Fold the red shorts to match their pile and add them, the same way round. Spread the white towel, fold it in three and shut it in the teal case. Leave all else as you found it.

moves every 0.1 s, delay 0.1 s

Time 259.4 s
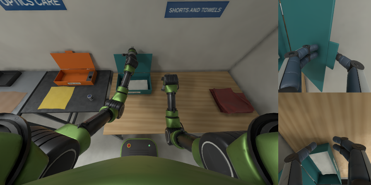C558 R555670370500599514476514404042t500470646i512530646m488529646e554655268 L486637437499563577499423563028t500521642i512476644m488476645e463635303 E500558

L499497477
L499497474
L500497472t500480493i500520494m500520494
L500498468i500520494m500520494
L500499465i500520493m500520493
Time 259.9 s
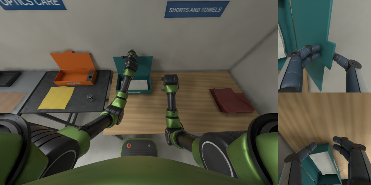C558 R555670370500599514476514404042t500470646i512530646m488529646e554655267 L486636427498563577499423563014t500513640i512482644m488482644e461641295 E500558

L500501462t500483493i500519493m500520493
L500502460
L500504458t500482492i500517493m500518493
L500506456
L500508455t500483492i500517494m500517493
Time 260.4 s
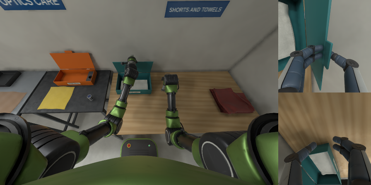C559 R555670369500599514476514404042t500470646i512530646m488529646e554655266 L486639412498562578499422562005t500510641i512488643m488488644e459648282 E500558

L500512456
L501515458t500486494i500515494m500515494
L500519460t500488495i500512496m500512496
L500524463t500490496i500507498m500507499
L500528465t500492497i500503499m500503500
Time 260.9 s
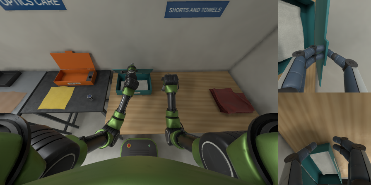C558 R555670370500599514476514404042t500470646i512530646m488529646e554655267 L486645395498561579499421561001t500510643i512492643m488492643e455654268 E500558

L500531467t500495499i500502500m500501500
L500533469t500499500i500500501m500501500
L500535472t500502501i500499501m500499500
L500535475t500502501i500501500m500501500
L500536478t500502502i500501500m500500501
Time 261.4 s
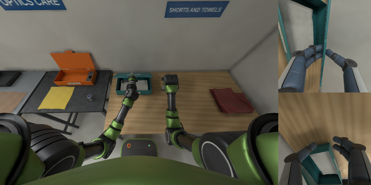C558 R555670370500599514476514404042t500470646i512530646m488529646e554655267 L487658383498561579499421561004t500510643i512489645m488489645e450657254 E500558

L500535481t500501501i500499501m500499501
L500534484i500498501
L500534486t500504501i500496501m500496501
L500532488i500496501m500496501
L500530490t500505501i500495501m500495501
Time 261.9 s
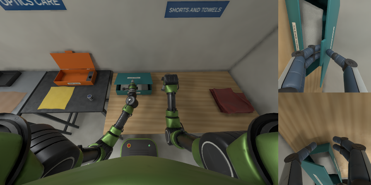C558 R555670370500599514476514404042t500470646i512530646m488529646e554655267 L487672376498561579499421561011t500513645i512485646m488486646e446658246 E500558

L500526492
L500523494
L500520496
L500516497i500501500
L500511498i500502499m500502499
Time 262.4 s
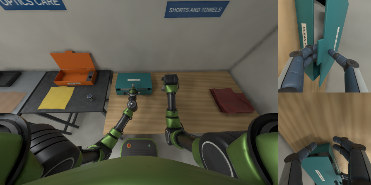C558 R555670370500599514476514404042t500470646i512530646m488529646e554655267 L487682374498561579499421561019t500517646i512481647m488481647e445658244 E500558

Li500503499
L500502499m500503499
Li500503499m500503499
Li500503499m500503499
Li500503499m500503499
L500501499i500503499m500503499
L500504498
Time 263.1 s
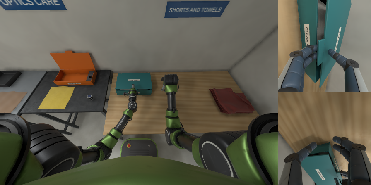C558 R555670370500599514476514404042t500470646i512530646m488529646e554655267 L487685374498561579499421561018t500517646i512482647m488482647e445658244 E500558

L500508498i500503500
L500510498
L500510498m500502500
L500509498
L500508499m500502500
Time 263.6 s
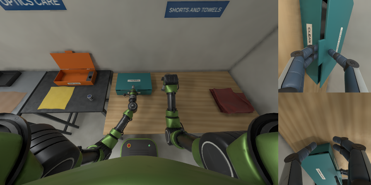C558 R555670370500599514476514404042t500470646i512530646m488529646e554655267 L487688373498561579499421561016t500517646i512484647m488484646e445658244 E500558

L500508499
L500507499
L499506499
L500504499i500501499
L499503499m500500499
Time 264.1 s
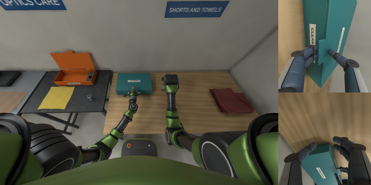C558 R555670370500599514476514404042t500470646i512530646m488529646e554655267 L487691373498561579499421561016t500517646i512485647m488484647e445658244 E500558

Li500499500m500499500
hold
Li500498501
hold
Lt500503500i500496500m500496500
L500499497
L500499494t500503500i500497500m500496500
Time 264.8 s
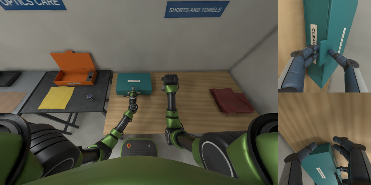C558 R555670370500599514476514404042t500470646i512530646m488529646e554655267 L487692373498561579499421561017t500518646i512483647m488484646e445658244 E500558

L500499489t500504500i500496500m500496500
L500499485t500504500i500496500m500496500
L500499481t500506500i500494500m500495500
L500498478t500503500i500496500
L499497474498499499500t500506500i500494500m500494500
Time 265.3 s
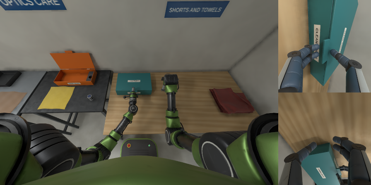C558 R555670370500599514476514404042t500470646i512530646m488529646e554655267 L487692369498561579499421561029t500524646i512477647m488477646e443658242 E500558

L498494472496499498500t500503500i500497500m500496500
L494490471493498497500t500506500i500494500m500494500
L492485471490497496500t500503500i500497500m500497500
L489480473488496495500t500507500i500493500m500494500
L487476475486495495500t500503500i500497500m500497500
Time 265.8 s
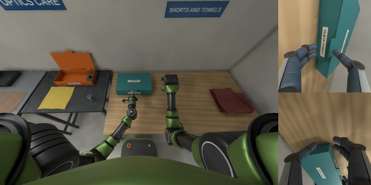C558 R555670370500599514476514404042t500470646i512530646m488529646e554655267 L485689359499566575495425566043t500531646i512470647m488470646e438657234 E500558

L485473478485495496500t500507500i500493500m500493500
L485471481484496496500t500503500i500497500m500496500
L485470484485496496500t500507500i500493500m500493500
L487471487486496496500t500503500i500496500m500496500
L489475490489496497500t500507500i500493500m500493500
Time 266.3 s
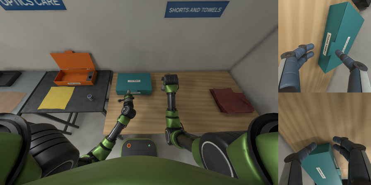C558 R555670370500599514476514404042t500470646i512530646m488529646e554655267 L480679350499580560486441579057t500538646i512464647m488464646e436656231 E500558

L491480492492497498500
L494487495495498499500
hold
hold
hold
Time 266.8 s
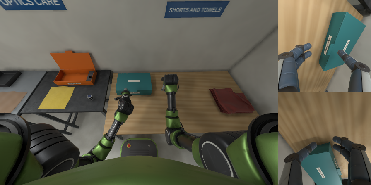C558 R555670370500599514476514404042t500470646i512530646m488529646e554655267 L476672347499586550481450585070t500544646i512457647m488457646e438657232 E500558

hold
hold
hold
hold
hold
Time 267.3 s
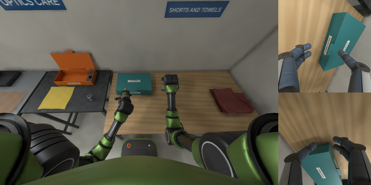C558 R555670370500599514476514404042t500470646i512530646m488529646e554655267 L476672347499587550481451585070t500544646i512457647m488457646e438657232 E500558

hold
hold
hold
hold
hold
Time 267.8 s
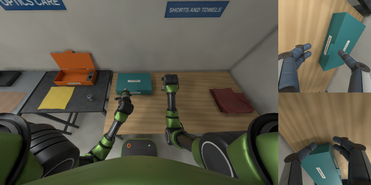C558 R555670370500599514476514404042t500470646i512530646m488529646e554655267 L476672347499587550481451585070t500544646i512457647m488457646e438657232 E500558

done
